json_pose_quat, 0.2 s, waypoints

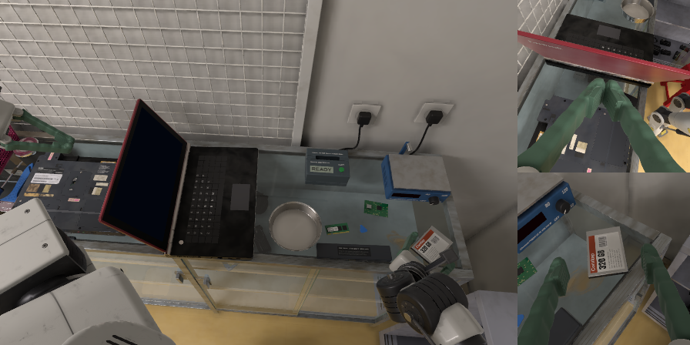R 730 -120 1037, 82 1 -58, 2 -100 0, 89. L 188 595 1244, 63 -47 -62, -61 -80 -1, 0. Camera 236 -55 1850, 34 42 -85, 76 -65 -1
{"right": {"position": [0.730, -0.120, 1.037], "rotation": [0.003, -0.888, -0.007, -0.460], "gripper": 0.089}, "left": {"position": [0.188, 0.595, 1.244], "rotation": [0.137, 0.851, -0.289, 0.416], "gripper": 0.000}}

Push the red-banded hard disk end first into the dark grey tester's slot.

{"right": {"position": [0.739, -0.119, 1.017], "rotation": [0.002, -0.886, -0.009, -0.463]}, "left": {"position": [0.188, 0.595, 1.243]}}
